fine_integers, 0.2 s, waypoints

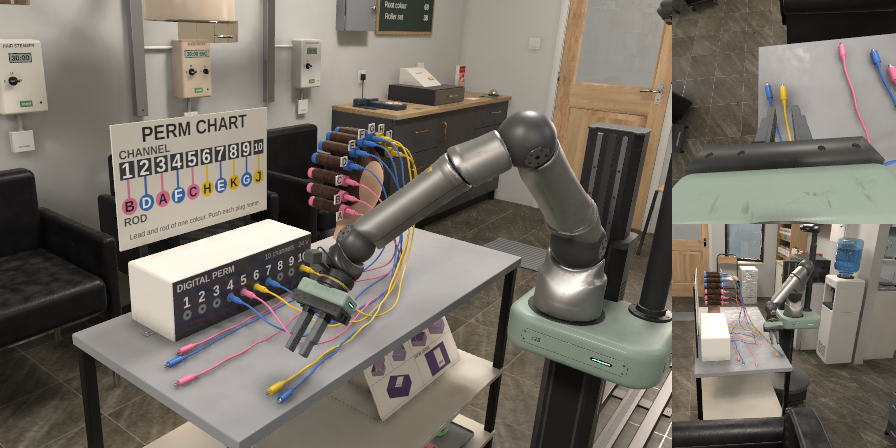R 620 -282 863, 71 0 -71, 1 -100 0, 22. Base. Camera 1343 374 1429, -74 -59 -32, -64 77 4
62020,-28213,86265,-29012,-93,-12014,2160,0,0,0

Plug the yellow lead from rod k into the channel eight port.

63632,-28226,85465,-28981,-219,-12001,2160,3,-5,-5
